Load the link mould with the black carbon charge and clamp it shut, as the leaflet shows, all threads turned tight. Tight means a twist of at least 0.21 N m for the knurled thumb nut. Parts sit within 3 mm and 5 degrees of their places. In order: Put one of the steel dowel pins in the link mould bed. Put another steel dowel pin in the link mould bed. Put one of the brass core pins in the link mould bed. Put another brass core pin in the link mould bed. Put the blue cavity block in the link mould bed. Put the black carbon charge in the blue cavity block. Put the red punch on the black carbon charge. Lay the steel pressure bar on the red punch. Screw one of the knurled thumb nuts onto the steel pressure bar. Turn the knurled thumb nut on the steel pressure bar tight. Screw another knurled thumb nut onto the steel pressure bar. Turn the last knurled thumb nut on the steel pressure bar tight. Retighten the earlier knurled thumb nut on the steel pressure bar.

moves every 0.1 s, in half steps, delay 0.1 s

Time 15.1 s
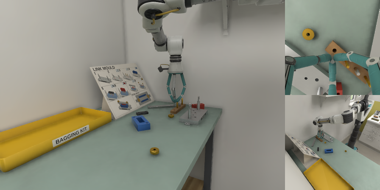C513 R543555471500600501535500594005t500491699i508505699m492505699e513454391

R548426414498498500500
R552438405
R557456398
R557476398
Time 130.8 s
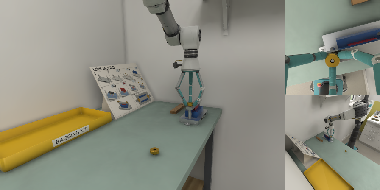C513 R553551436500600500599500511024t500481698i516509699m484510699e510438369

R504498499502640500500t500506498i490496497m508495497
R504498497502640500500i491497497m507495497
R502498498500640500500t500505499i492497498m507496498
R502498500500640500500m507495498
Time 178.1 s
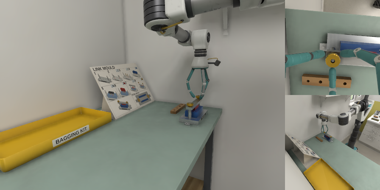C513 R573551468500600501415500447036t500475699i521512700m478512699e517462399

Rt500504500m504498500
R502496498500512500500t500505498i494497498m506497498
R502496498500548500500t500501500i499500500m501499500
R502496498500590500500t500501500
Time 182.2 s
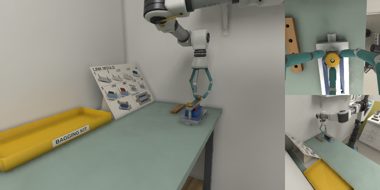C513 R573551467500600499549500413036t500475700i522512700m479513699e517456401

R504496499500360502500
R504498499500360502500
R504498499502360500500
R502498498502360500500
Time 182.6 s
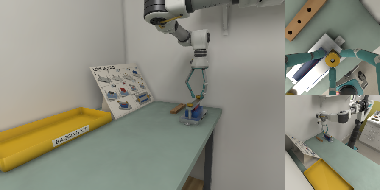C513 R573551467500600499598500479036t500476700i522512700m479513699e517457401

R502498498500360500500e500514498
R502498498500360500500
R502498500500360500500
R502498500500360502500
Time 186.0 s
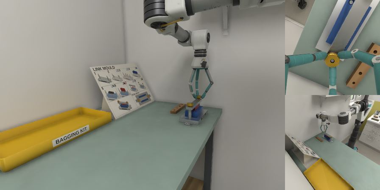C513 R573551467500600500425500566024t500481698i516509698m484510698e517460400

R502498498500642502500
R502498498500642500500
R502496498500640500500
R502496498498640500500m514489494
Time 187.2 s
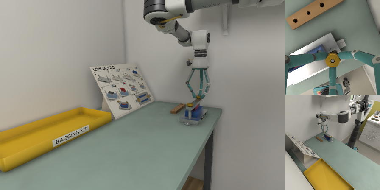C513 R573552467500600500599500488024t500482698i516510698m484510698e517457401

R502496498500640500500
R502496498500640500500e500502500
R500498498500640500500
R502498498500640500500
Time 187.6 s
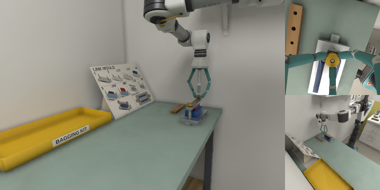C513 R573552467500600500548500412024t500482698i516509698m484509698e517456401

R502496498500634500500
R502496498500594500500
hold
R502496498500516500500
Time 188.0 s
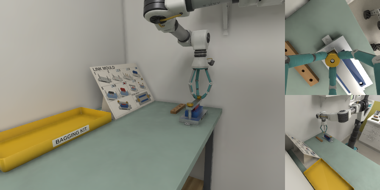C513 R573552467500600500483500401024t500482698i516509698m484509698e517456401

hold
hold
hold
R502498498500498500500t500509498i487494496m511492496
R502498498500490500500t500503499i496498499m504497499
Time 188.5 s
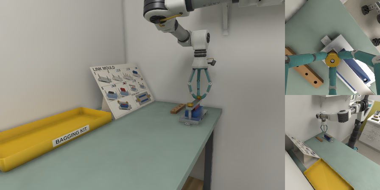C513 R573552467500600500477500403024t500482698i516509698m484509698e517456401

R502496500500452500500t500499500i501500500m499500500
R502496500500408502500t500499500i501501500m499501500
R502498500500376502500t500499500i502501500m499502500
R502498498500364500500t500499500m499501500
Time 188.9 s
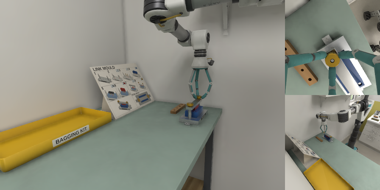C513 R573551467500600500501500400028t500479699i517511699m482510698e517456401

R502498498502362500500m499501500e500512498
R502498498502360500500t500499500i501500500
R502498500502360500500i501500500
R502498498500360500500t500499500m499500500
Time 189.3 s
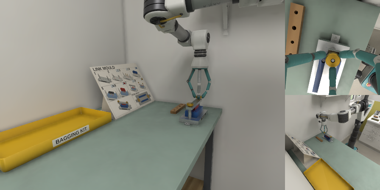C513 R573551467500600500574500433030t500478699i519511699m482511698e517457400

R502498498500360500500t500498500i502501500m498501500
R504498497500360500500i502501501m498501501
R504498499500360500500t500498501m498501501
R504496499500360500500
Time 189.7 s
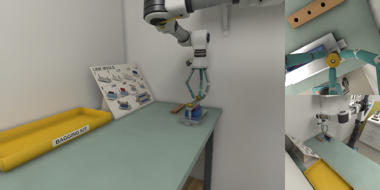C513 R573552467500600500598500521035t500476699i521512699m479512699e517458400

R502496500500360500500
R502498498500360500500
R502498498500360500500
R502498498500360500500e500514498
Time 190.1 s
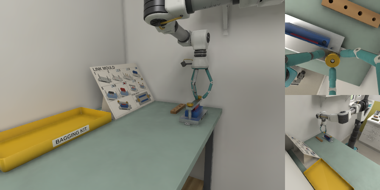C513 R573552467500600500549500587036t500475700i521512700m479512699e517458400

R502498500500360500500
R502498500500360500500
R502498498500360502500
R504498497500360502500
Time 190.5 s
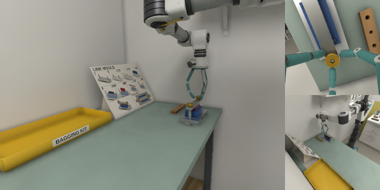C513 R573552467500600500478500598036t500475700i521512700m479512699e517460400

R504496499500360500500
R504498499502358500500
R502498500502358500500
R502498498502360500500
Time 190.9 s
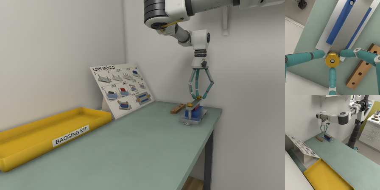C513 R573551467500600500412500548036t500475700i521512700m479512699e517461400

R502496498500360500500
R502496498500368500500
R502498500500406500500
R502498500
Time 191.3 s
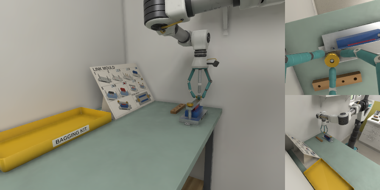C513 R573551467500600500406500467036t500475700i521512700m479512699e517462400

R502498500500484500500
hold
hold
R502498498500502500500t500503500i497498500m502499500
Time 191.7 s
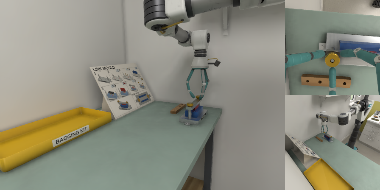C513 R573551467500600500415500447036t500475700i521512700m479512699e517462400

R502498498500504500500t500503499i496498499m503498499
Rt500508498i490494497m510494497
R502498498500510500500t500501500i499500500m500499500
R502498498500546500500t500505499i494497499m505497499
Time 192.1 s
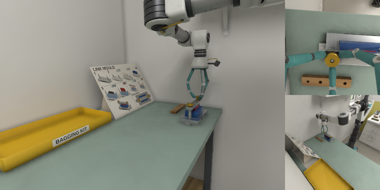C513 R573552467500600500414500449028t500479699i517510699m482510698e517462400

R502498500500586500500t500510497i489493496m510494497
R502498500500616500500t500513496i484491494m515492495
R502498500500628500500m514491495e500500502
R502498500500634500500
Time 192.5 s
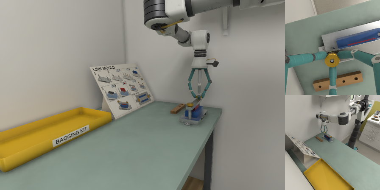C513 R573552467500600500401500487024t500481699i516508699m484510698e517461400

R502498498500636500500t500512496i484493494
R502498498500636500500m513490494
R502498498500636500500
R502498500500636500500t500513496i484492494m514489494
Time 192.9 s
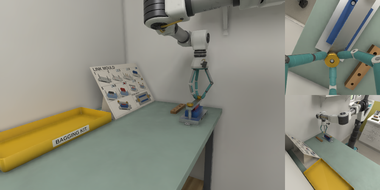C513 R573552467500600500422500563024t500481698i516509698m484510698e517460400

R502498500500636500500m515489494
R504498499500634502500i484491494
R504498497500634502500
R504498497500636500500
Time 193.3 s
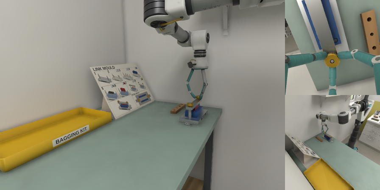C513 R573552468500600500493500600024t500481698i515509698m484510698e517459400

R502498498500636500500
R502498498500636500500
R502498498500636500500
R502498498500636500500e500504500
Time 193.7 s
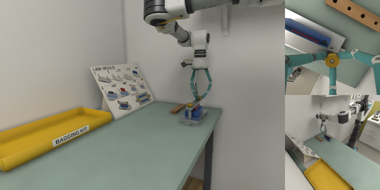C513 R573552468500600500568500574024t500481698i515509698m484510698e517458400

R502498498500634500500
R502498498500634500500
R502498498500628502500
R502498498500590502500
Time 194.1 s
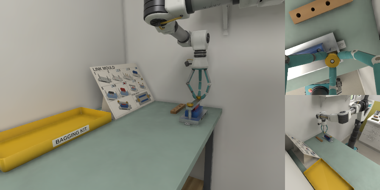C513 R573552467500600500600500502024t500481698i516509698m484510698e517458400

R502496498500548500500
hold
hold
hold
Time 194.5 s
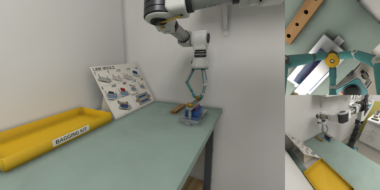C513 R573552467500600500593500462024t500481698i516509698m484510698e517457401

R502498498500514500500t500515495i479490492m518486492
R502498498500530500500t500525491i467483485m530479485
R502498498500542500500t500526490i466482483m532478484
R502496498500546502500t500526490i466481483
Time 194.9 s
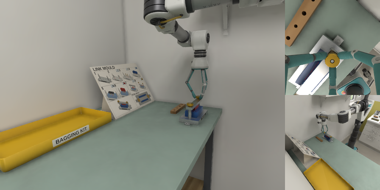C513 R573552467500600500590500456023t500482698i515509698m484509698e517457401

R502496498500546502500
R502496498500546500500m532479483
R502496498500546500500
R502496498500546500500
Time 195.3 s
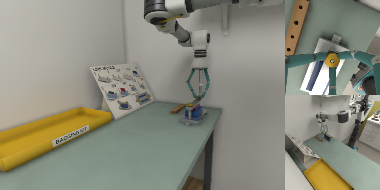C513 R573552467500600500574500433023t500482698i515509698m485509698e517457401

R502496498502546500500
R502496498500546500500
R502496498500546500500
R502496498500546500500
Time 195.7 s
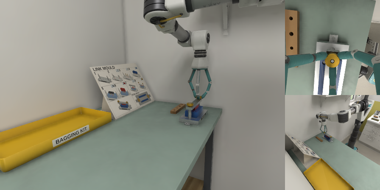C513 R573552467500600500549500413023t500482698i515509698m485509698e517456401

R502496498500546500500
R502496498500546500500
R502496498500546500500
R502496498500546500500
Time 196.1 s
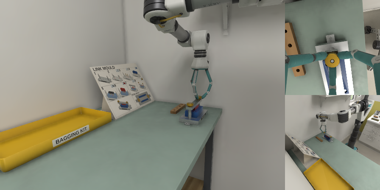C513 R573552467500600500527500404023t500482698i515509698m485509698e517456401

R502496498502544500500
R502496498500544500500
R502496498500546502500
R502496498500544502500
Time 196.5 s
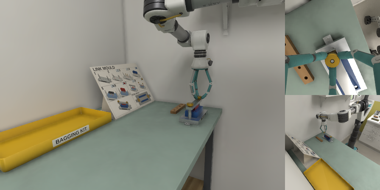C513 R573552467500600500500500400023t500482698i515509698m485509698e517456401

R502496498500530500500
hold
R502496498500504500500
hold
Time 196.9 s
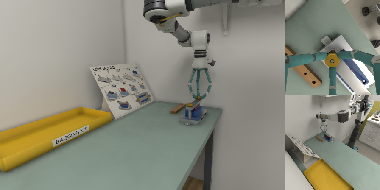C513 R573552467500600500479500402023t500482698i515509698m485509698e517455401

hold
Rt500520493i473486488m524483489
R502496498500490500500t500507498i491495497m508494497
R502496498500456500500t500499500i501500500m499500500
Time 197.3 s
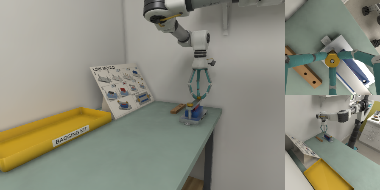C513 R573552467500600500479500402023t500482698i515509698m485509698e517455401

R502496500500416500500t500499500i501501500m499501500
R500498500500386500500t500499500i502501500m499501500e500510500
R502498500500374500500t500499500m500501500
R502498498500370500500
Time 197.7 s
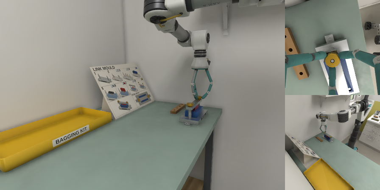C513 R573552467500600500529500404028t500479698i518511699m482510698e517456401

R502496500500370500500
R502498500500370500500t500501500
R502498500500370502500
R502498498500370502500
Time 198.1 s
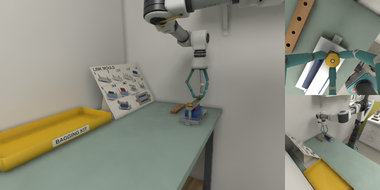C513 R573552467501600500588500452029t500479698i518511699m482510698e517457400

R504498497500370500500
R504498497500370500500
R502498498500376500500e500510500
R502498500500414500500
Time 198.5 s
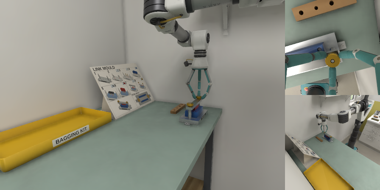C513 R573552467500600500593500537029t500480698i518511699m482511698e517457400

R502498500500456500500
R502496498500486500500
hold
hold
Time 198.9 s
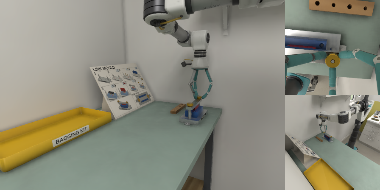C513 R573552467500600500584500554029t500480698i518511699m482511698e517458400

R504498499500502502500t500500501i500499501m500500501
Rt500502501i498498501m502499501
R506498499500504500500i497498501
R504498499500504500500t500504500i496498500m504498500
R504498499500504500500t500505499i493496498m506497498
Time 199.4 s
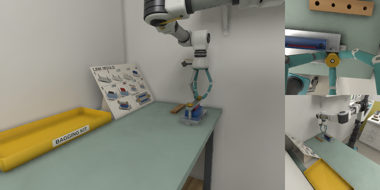C513 R573552467500600500585500553027t500480700i518510700m483510699e517458400

R502498500500504500500t500516494i479488491m519489492
R504498499500504500500t500527489i466481483m532481484
R502498498500506500500t500530487i463479481m536479482
R504496497500514500500
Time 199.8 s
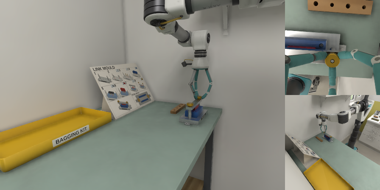C513 R573552467500600500586500551023t500482699i515509699m484509699e517458401

R504496499500524500500t500528489i465478482
R504496499500536500500
R504496499500542500500i464479481
R504496499500546500500
